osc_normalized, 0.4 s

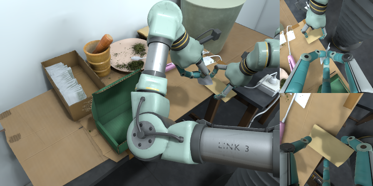R 443 -89 20, 44 -4 -90, -89 7 -44, 89, tips 0 -53 147, 45 26 147, -46 26 147. L 449 77 177, -26 -49 -83, -96 17 20, 2, tips 0 9 145, 8 -5 145, -7 -4 144. Base. Camera 179 539 619, 54 -43 -72, -64 -77 -2

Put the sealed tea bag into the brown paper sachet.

[0.000, 0.000, 0.000, 0.000, 0.000, 0.000, -0.23, 0.000, 0.000, 0.000, -0.004, -0.008, 0.000, 0.004, -0.008, 0.000, 0.000, 0.000, 0.000, 0.000, 0.000, 0.000, 1.00, 0.000, 0.000, 0.000, 0.000, 0.000, 0.000, 0.000, 0.000, 0.000, 0.000, 0.000, 0.000]
